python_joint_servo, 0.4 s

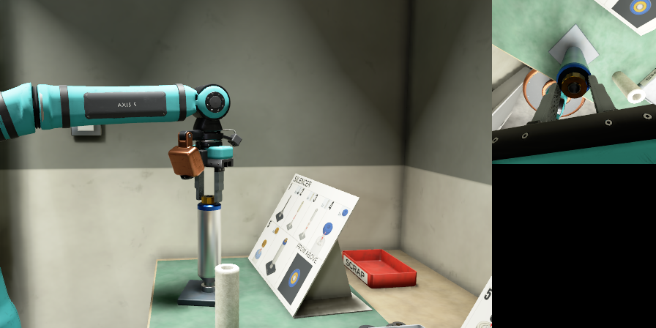R joints -15 -15 103 0 92 148, 482 111 1070, 0 0 -100, 73 -68 0, 45. Camera 396 -983 1268, 16 98 -11, 99 -16 1
arm.servo_j([-0.259, -0.264, 1.791, -0.003, 1.614, 2.580])
arm.gripper.move(0.045)

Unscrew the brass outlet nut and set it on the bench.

arm.servo_j([-0.259, -0.264, 1.790, -0.003, 1.615, 2.528])
arm.gripper.move(0.000)
